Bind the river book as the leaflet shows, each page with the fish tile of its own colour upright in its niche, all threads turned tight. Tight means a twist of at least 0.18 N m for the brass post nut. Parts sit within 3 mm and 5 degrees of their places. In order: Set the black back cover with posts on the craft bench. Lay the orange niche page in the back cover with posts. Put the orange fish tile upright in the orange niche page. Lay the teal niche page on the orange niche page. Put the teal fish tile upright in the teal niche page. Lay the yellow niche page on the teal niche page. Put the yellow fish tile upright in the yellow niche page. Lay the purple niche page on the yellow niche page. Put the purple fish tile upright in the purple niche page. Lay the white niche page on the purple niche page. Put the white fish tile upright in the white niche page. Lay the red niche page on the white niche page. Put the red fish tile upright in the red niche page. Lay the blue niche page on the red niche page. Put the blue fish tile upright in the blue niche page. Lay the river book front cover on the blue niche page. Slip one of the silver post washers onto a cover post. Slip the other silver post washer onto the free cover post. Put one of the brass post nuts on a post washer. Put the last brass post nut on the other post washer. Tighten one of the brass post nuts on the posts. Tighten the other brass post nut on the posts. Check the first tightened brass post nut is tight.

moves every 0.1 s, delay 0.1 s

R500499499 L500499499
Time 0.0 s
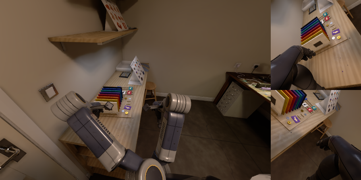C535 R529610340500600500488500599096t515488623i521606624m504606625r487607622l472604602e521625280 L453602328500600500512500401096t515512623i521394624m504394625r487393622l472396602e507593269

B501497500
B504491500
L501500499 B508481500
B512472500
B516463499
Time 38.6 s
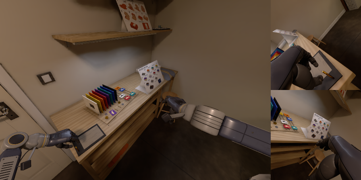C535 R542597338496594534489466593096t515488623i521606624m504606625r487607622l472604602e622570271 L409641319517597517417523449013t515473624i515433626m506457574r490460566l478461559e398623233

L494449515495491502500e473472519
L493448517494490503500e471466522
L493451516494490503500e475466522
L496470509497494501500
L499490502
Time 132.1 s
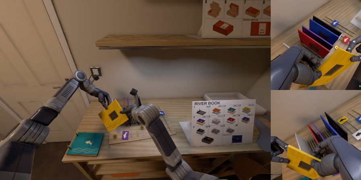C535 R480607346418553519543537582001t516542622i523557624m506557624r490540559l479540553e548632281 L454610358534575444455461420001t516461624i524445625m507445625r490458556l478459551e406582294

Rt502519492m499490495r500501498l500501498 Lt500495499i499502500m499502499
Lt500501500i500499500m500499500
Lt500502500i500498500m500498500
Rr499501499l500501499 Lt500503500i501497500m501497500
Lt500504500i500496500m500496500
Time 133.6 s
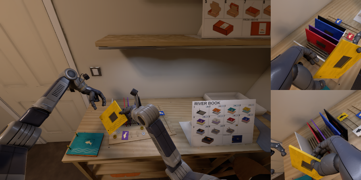C535 R478608343414548518542547578001t516542623i523558624m505557624r490543556l478542551e546632280 L437608357528583452453468418059t515490625i524416626m507416625r490459566l479460559e397580287

R483499488487505513500 L453506481510504505500
R483498489487505513500 L454507482510504504500
R483499489487505514500 L454507483510504504500e480507472
R483501490488505514500 L454506483510504505500e482505472
R483504489488505513500 L453507482510504505500e485506473
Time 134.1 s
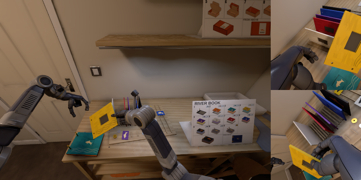C535 R468607338406529517533573559001t516541623i523558624m505556624r490543556l478542551e542633278 L411612348518593467449480416063t515493625i524414626m507414625r490460566l479460559e385585271

R483508488487505513500t501520491m500492497r500500499 L453507482510505504500e488507473
R483513488487504514500 L454507482510504504500e490507475
R483518489488505514500 L454507482510504505500e491506476
R483524488488505514500 L454507482510504505500e493506477
R483531488488505514500 L454508482511504505500e494506478
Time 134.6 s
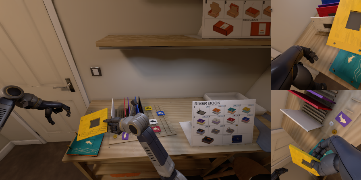C535 R457616332403509521517592536001t516541623i523558624m506557624r490543556l478542551e543637269 L384617339508599485444492418063t515493625i524414626m507414625r490460566l479460559e380589257

R484537488487505514500 L458512482511504505500
R484541487487505514500 L473523483509504504500
R483542487488505513500 L492535486507503504500
R483543487488504513500 L513540491504502503500
R485540488488504513500 L526537495e511526486
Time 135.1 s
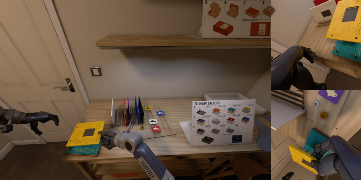C535 R447637326405491530495599512001t516541623i523558624m506557624r490543556l478542551e548640255 L373633332500600500439500421063t515493625i524414626m507414625r490460566l479460559e382601245

R492524493493503508500 L521521498
R498507497498501503500 L508506499
hold
hold
R496502500
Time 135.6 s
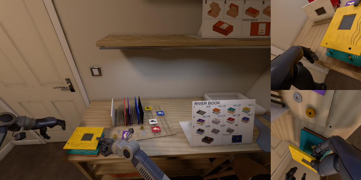C535 R445644325407487534488599505001t516541623i523557624m506557624r490543556l478542551e549641252 L378639332500600500439500421063t515493625i524414626m507414625r490460566l479460559e384605243

R492505500501500501500
R492507500
R495507500501500501500
R498504499501500501500
hold
